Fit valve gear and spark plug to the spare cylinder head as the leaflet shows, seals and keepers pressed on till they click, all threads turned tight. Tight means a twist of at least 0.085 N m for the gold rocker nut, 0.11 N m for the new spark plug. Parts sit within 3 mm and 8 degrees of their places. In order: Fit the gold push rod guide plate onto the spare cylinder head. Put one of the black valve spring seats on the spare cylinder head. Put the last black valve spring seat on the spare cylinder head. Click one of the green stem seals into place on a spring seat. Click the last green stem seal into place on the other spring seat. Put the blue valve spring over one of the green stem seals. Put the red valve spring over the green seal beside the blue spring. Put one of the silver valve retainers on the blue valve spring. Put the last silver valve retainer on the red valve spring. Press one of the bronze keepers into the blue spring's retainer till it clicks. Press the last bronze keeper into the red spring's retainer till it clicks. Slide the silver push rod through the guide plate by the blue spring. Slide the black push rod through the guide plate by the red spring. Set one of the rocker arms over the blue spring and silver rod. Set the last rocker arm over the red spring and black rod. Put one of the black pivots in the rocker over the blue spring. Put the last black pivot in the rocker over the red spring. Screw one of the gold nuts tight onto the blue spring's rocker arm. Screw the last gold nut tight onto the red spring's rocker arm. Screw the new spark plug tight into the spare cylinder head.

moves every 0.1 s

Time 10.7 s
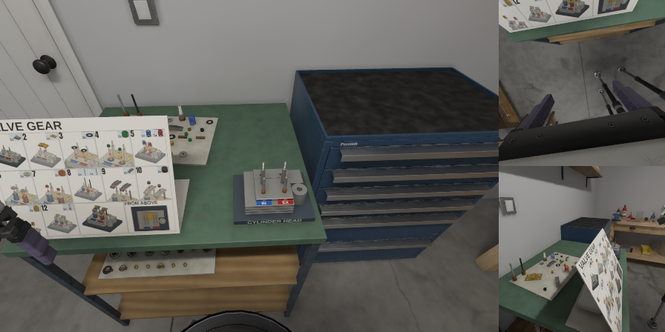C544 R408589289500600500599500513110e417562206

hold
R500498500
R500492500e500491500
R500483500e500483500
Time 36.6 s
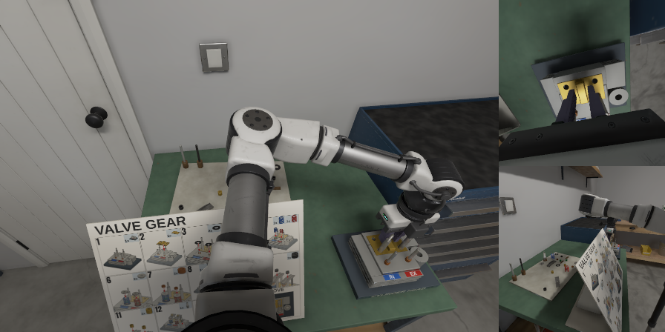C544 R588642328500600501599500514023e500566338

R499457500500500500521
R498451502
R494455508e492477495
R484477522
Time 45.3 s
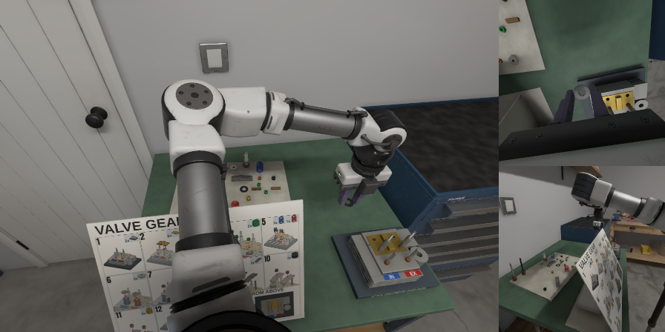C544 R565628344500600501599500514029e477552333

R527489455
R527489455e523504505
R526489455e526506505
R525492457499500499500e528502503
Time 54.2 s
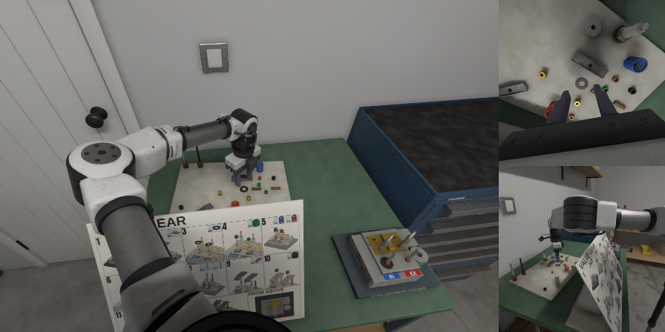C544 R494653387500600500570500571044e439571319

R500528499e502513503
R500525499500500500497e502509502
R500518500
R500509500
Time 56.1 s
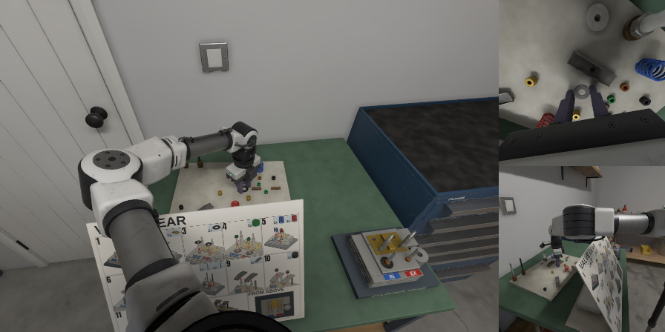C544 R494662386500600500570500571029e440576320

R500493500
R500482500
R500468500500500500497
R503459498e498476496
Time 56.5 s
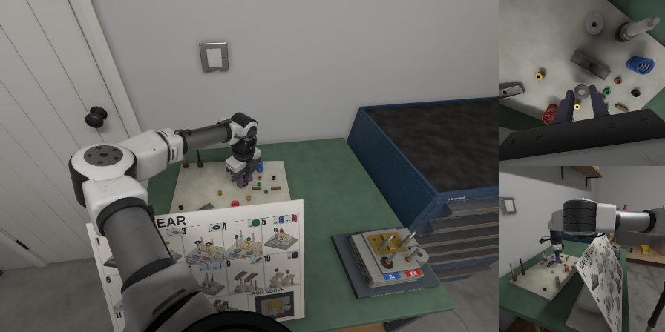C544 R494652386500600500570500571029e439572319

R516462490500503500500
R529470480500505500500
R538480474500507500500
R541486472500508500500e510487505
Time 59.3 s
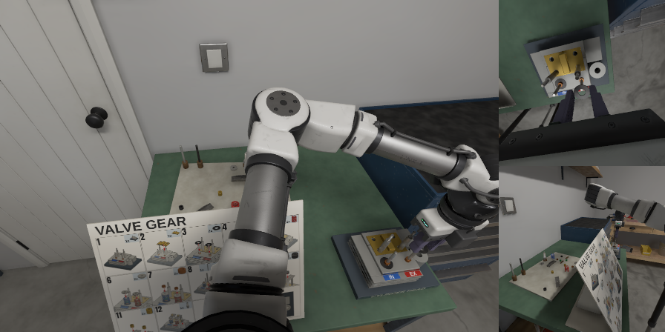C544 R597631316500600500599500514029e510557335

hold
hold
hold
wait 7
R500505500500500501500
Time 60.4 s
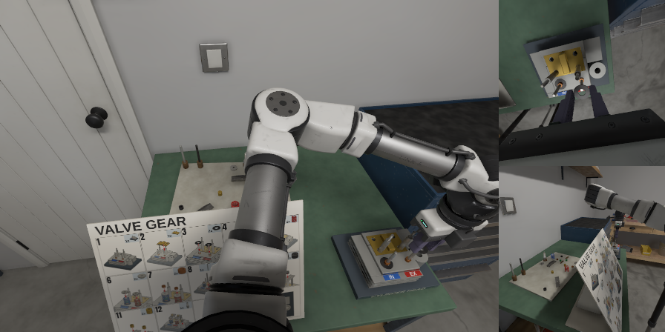C544 R597631316500600500599500514029e510557335

R499511500
R500517500
R500522500
R500523500
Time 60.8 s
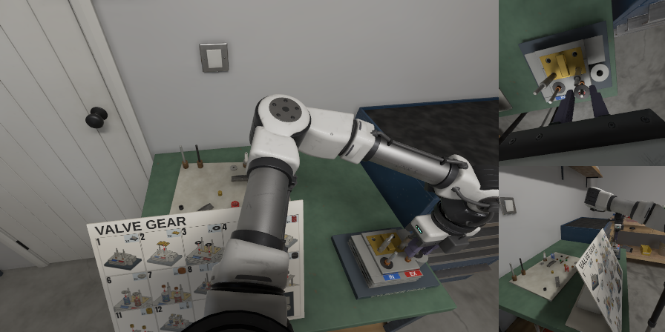C544 R596638316499600500599501514029e511561335

R500522500e503509501
R500516500
R500510500
R500506500
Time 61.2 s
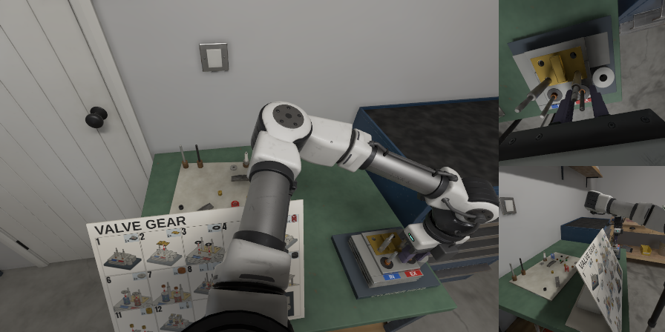C544 R596645316499600500599501514029e512564336

R500505500
R500505500
R500505500
hold
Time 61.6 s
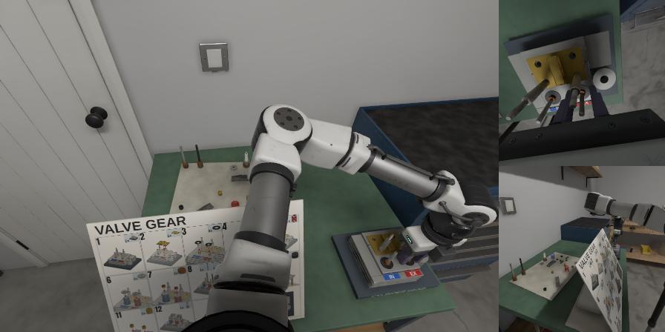C544 R596647316499600500599501514029e512565336

hold
R500501500500500500509
hold
hold
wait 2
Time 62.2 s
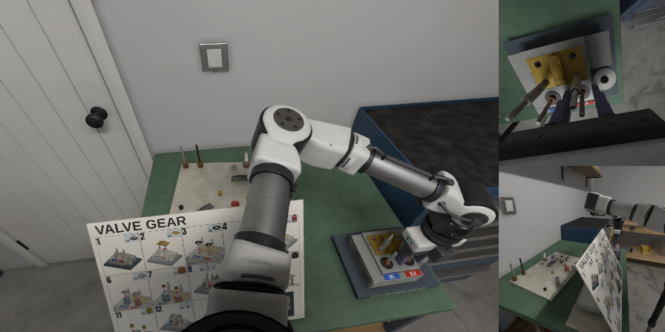C544 R596647316500600500599500514038e512565336

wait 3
R500499500
R500492500
R500481500
R500466500e497481497
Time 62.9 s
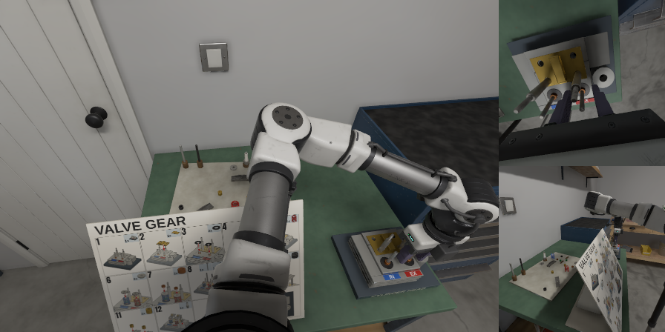C544 R596643316499600500599501514038e511563336

R500455500500500500497e494475496
R498450501e492474495
R494453505e487477496
R480474516500501500500e474488500
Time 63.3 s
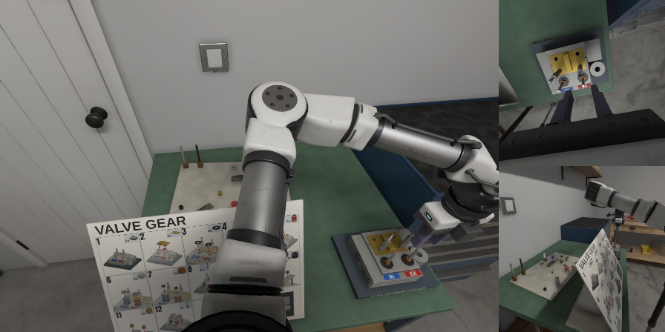C544 R595623317500600500599500514035e508553334

R466499527500502500497e462500503
R459513533500502500500e456506503
R458515534500502500496e456507501
R459515533500502500500e458508499
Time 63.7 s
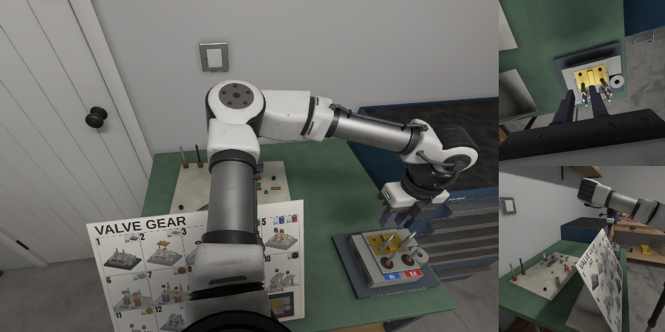C544 R579625329500600500599500511028e490554335

R458515532e460508497
R458515533500502501500
R459514533
R459515533500502500500
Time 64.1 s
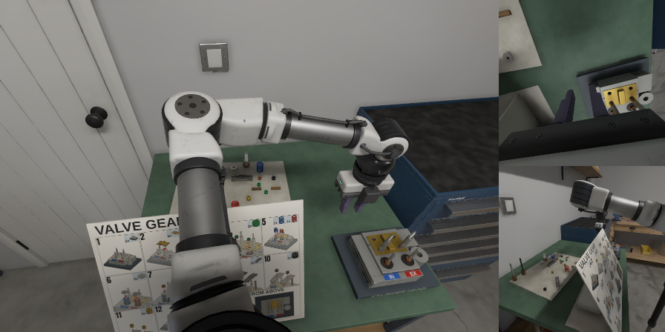C544 R561632344500600500600500509028e473558333

R458515533500502500500e466508491
R458514533500502500500e472506491
R459514532
R459515532501502501500
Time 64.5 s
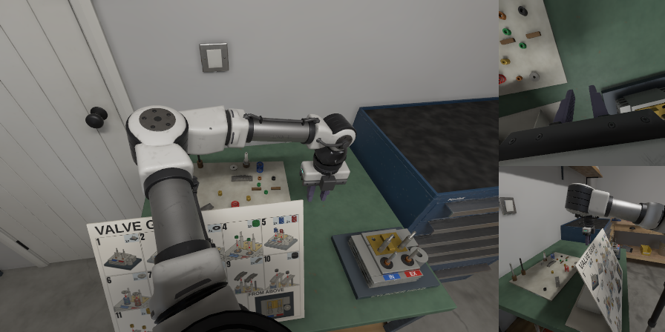C544 R543638358501600500600499506028e459562330

R459514532
R458514533500502500500e480509491
R458514533500502500500e483509492
R461514531e486509493
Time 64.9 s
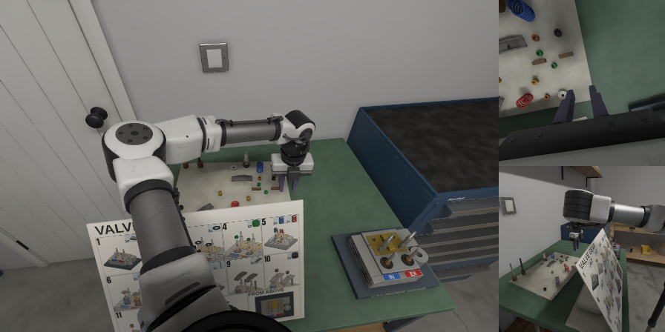C544 R526644372500600500600500503028e451567326

R465513528500501500500e490508495
R474509520500501501500
R484505512501501501500
R491503506
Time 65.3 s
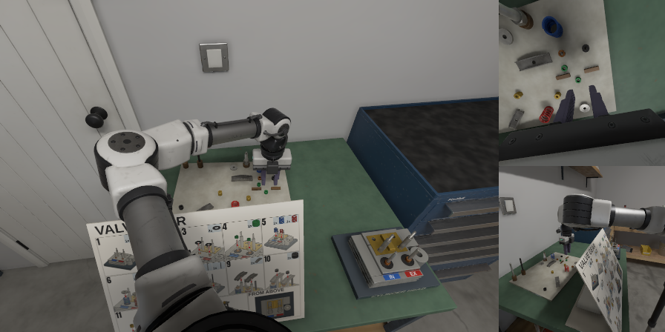C544 R514648381500600500600500501028e447570324

R495501504500500500500
hold
hold
hold
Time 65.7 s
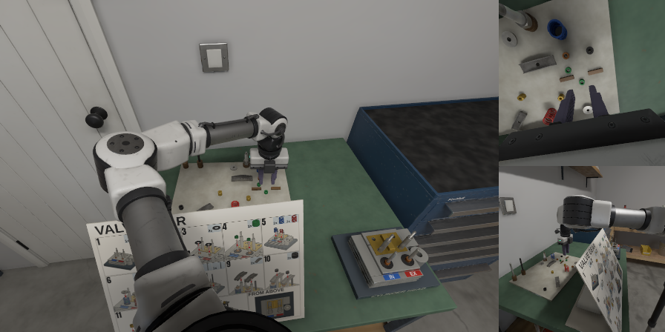C544 R513649382500600500600500501028e447570324

hold
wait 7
R500508500500500500494
R500516500
R500523500
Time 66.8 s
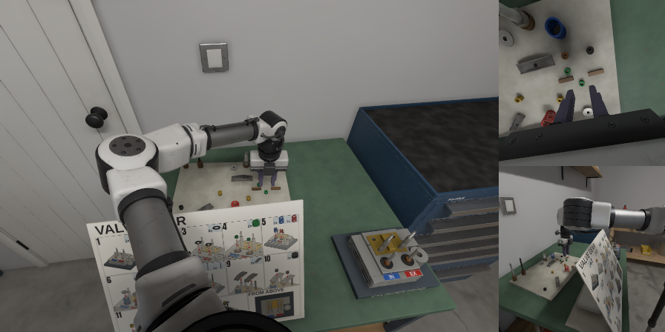C544 R513652382500600500600500501028e447572324

R500526500
R500522500e501510501
R500516500e503505502
R500508500
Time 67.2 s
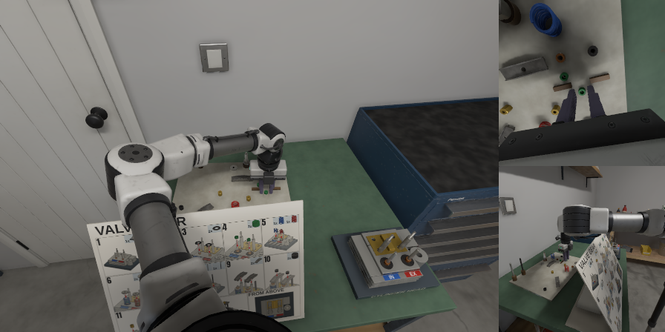C544 R513661382500600500600500501022e448576325

hold
hold
R501500500500500500478
hold
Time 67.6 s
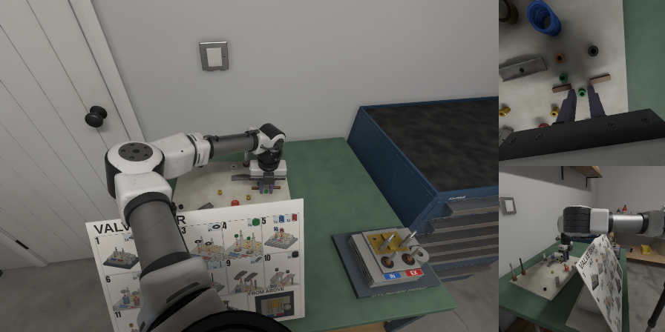C544 R513661382500600500600500501022e448576325

R500500500
hold
hold
hold
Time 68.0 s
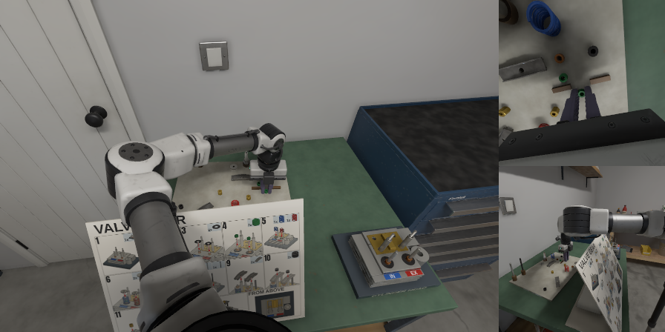C544 R513661382500600500600500501012e448576325

hold
hold
R500491500
R500480500
R500466500
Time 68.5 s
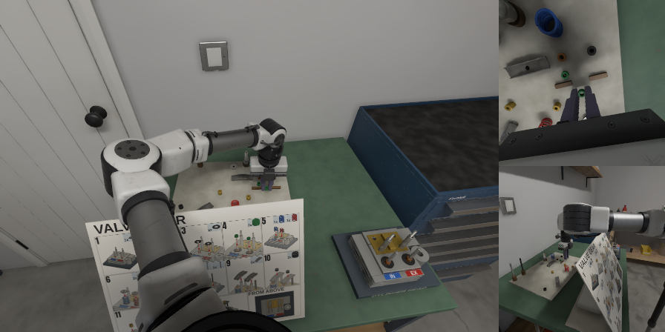C544 R513655382500600500600500501012e448574325

R503457498e497476496
R514462486e501475498
R527474473500499500500
R536483466500498500500
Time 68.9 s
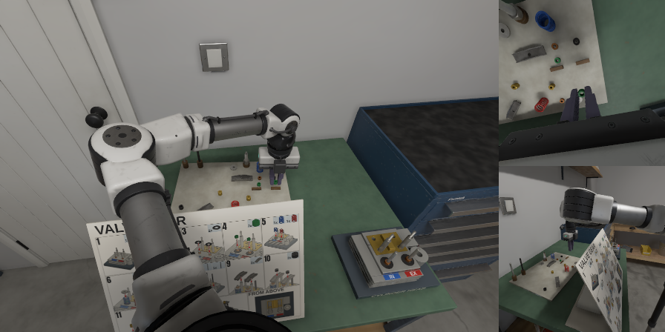C544 R521641374500600501600500502012e448566324

R538486464500498500500e512487505
R539486463499498500500e514487506
R539487462499498499500e516490507
R538487463500498499500e519492508
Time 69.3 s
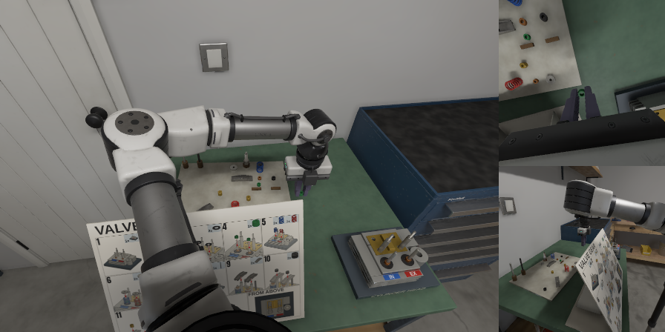C544 R537636358500600500600500505012e454561326

R538487463500498500500e521489508
R539487463499498500500e525489509
R539487463499498500500e528489509
R538487462500498500500
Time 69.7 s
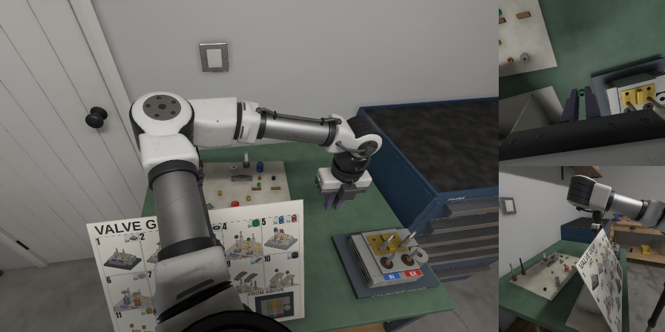C544 R554630342500600500600500509012e465556330

R538487463500498500500
R539487463499498499500
R539487463499498499500e537491506
R538487462500498500500e540488504
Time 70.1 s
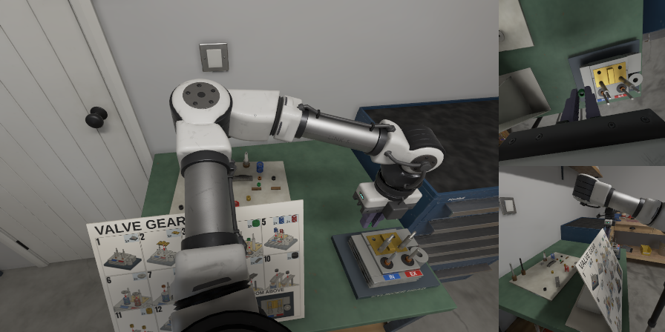C544 R570624326500600500599500512012e480552333

R537489463500498500500e540490502
R531501470
R523512479500499499500
R512517489
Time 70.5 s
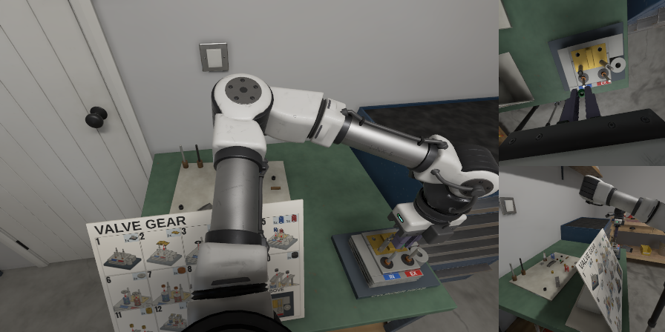C544 R582626314500600500599500514012e495551334

R504516496
R500511500
R500506501
hold
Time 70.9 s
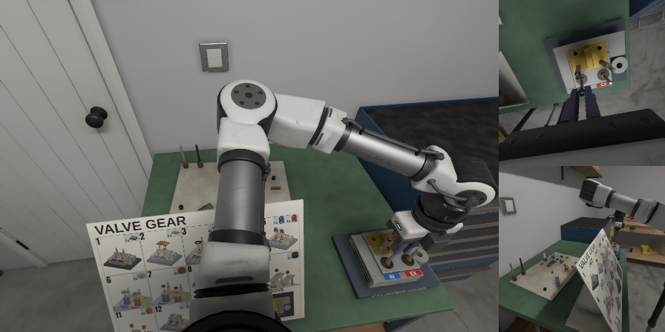C544 R583630314500600500599500514012e497554335

hold
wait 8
R500503499500500501500
R500505499
R500506500501500501500
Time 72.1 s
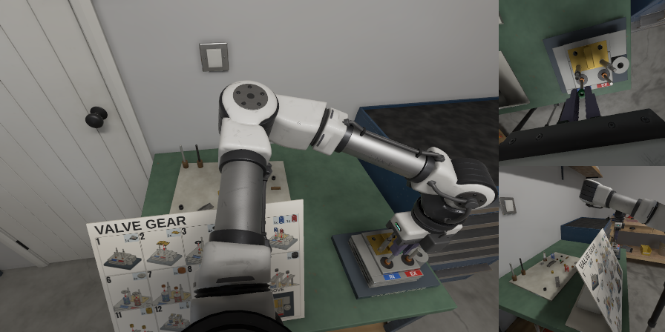C544 R583631314499600500599500514012e497554335

R500505500
R500504499
R500504500
hold
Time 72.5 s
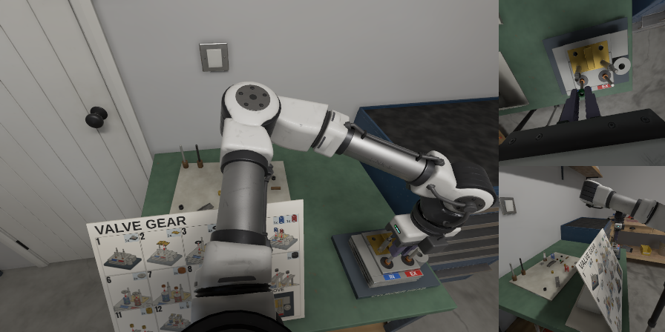C544 R583632314499600502599501514012e498555335

hold
R500501499
R500496499e499495499
R500493499
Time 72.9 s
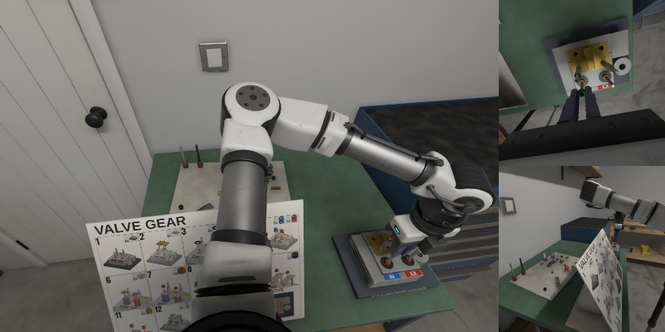C544 R583632314499600501599501514012e498554335

R500494499
R500497501
R500498501
R500499500
